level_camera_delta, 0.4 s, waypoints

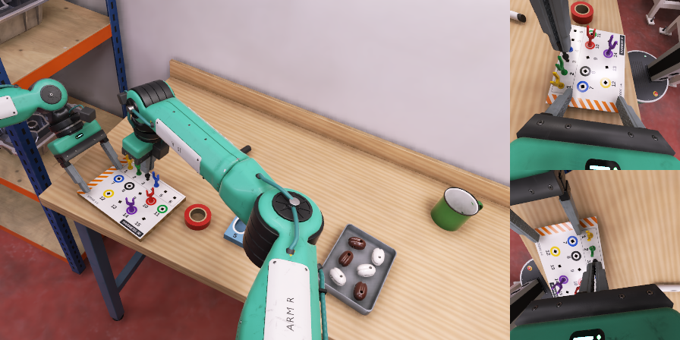R -158 683 596, -12 99 7, 56 1 83, 5. L -264 719 583, 52 78 -36, -57 0 -82, 84. Camera 1569, 11 74 67, 99 -14 0

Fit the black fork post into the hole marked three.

R499512501500500500496 L502518497500500502501
